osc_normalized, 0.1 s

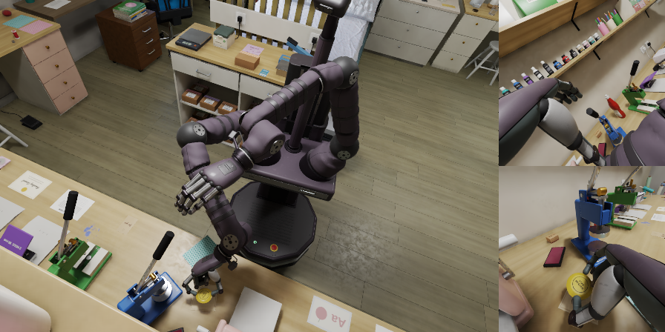R 727 -167 40, 60 18 -78, 28 -96 -1, 28, tips 15 12 123, 14 73 123, 6 37 65, -9 36 57, -23 35 52. L 576 -224 392, 42 -30 -85, -69 50 -52, 114, tips 15 25 137, 21 -109 141, 4 -110 140, -13 -111 136, -28 -110 119. Camera 938 -40 1050, -62 -10 -78, -27 96 9

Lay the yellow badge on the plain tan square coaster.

[-0.008, -0.002, -0.056, 0.000, 0.000, 0.000, 0.78, 0.000, 0.000, 0.000, 0.000, 0.000, 0.000, 0.000, 0.000, 0.000, 0.000, 0.000, 0.000, 0.000, 0.000, 0.000, 0.000, 0.000, 0.000, 0.000, 0.000, 0.000, -1.00, 0.000, 0.000, 0.000, 0.000, 0.000, 0.000, 0.000, 0.000, 0.000, 0.000, 0.000, 0.000, 0.000, 0.000, 0.000]
